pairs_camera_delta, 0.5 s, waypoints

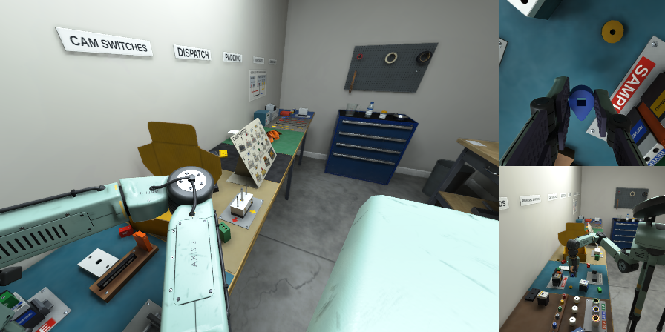R -428 341 305, 0 87 50, -100 4 -7, 24. Base. Camera 525, 0 -87 -50

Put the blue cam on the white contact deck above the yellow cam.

position x=+83 y=-87 z=+56 rotation rx=+0.1 ry=+5.2 rz=+2.8 grip=-2 | base forward=+0 left=+0 turn_left=+0.0
